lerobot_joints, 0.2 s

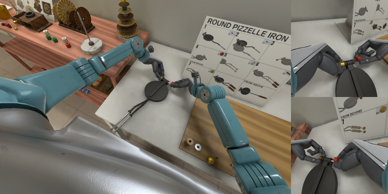R joints 37 6 -42 77 36 -49 74, 542 68 22, -9 85 -53, 90 -16 -41, 4, tips 15 34 124, 16 60 125, 7 45 63. L joints 53 26 -44 56 83 -65 17, 559 145 21, -44 -63 -64, -89 21 40, 7, tips 16 -30 124, 16 -60 126, 7 -45 63. Torso joints 307. Base. Head 26 59. Camera 129 30 546, 46 23 -86, 45 -90 0
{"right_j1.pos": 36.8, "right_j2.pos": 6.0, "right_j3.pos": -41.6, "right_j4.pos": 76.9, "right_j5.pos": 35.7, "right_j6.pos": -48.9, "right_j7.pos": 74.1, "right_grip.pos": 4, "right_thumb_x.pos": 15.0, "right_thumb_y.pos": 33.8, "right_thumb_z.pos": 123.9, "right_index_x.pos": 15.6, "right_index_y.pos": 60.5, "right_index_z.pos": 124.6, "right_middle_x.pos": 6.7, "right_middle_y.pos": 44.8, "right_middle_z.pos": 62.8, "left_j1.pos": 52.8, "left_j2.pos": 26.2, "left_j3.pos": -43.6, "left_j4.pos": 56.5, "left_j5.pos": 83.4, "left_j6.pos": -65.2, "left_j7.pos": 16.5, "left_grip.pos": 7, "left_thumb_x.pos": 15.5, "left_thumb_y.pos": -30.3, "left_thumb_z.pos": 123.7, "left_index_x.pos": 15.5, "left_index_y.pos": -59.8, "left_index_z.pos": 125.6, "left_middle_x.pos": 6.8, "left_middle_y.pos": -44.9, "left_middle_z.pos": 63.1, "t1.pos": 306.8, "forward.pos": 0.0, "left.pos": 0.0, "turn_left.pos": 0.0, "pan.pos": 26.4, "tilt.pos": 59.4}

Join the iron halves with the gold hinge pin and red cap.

{"right_j1.pos": 33.7, "right_j2.pos": 6.0, "right_j3.pos": -42.2, "right_j4.pos": 79.9, "right_j5.pos": 27.6, "right_j6.pos": -45.3, "right_j7.pos": 76.0, "right_grip.pos": 0, "right_thumb_x.pos": 16.2, "right_thumb_y.pos": 44.8, "right_thumb_z.pos": 120.7, "right_index_x.pos": 17.7, "right_index_y.pos": 50.6, "right_index_z.pos": 121.9, "right_middle_x.pos": 6.6, "right_middle_y.pos": 44.8, "right_middle_z.pos": 63.0, "left_j1.pos": 52.8, "left_j2.pos": 26.2, "left_j3.pos": -43.6, "left_j4.pos": 56.6, "left_j5.pos": 83.4, "left_j6.pos": -65.2, "left_j7.pos": 16.6, "left_grip.pos": 0, "left_thumb_x.pos": 18.3, "left_thumb_y.pos": -57.1, "left_thumb_z.pos": 112.8, "left_index_x.pos": 20.7, "left_index_y.pos": -33.5, "left_index_z.pos": 113.5, "left_middle_x.pos": 6.7, "left_middle_y.pos": -44.9, "left_middle_z.pos": 63.0, "t1.pos": 306.7, "forward.pos": 0.0, "left.pos": 0.0, "turn_left.pos": 0.0, "pan.pos": 26.4, "tilt.pos": 59.4}
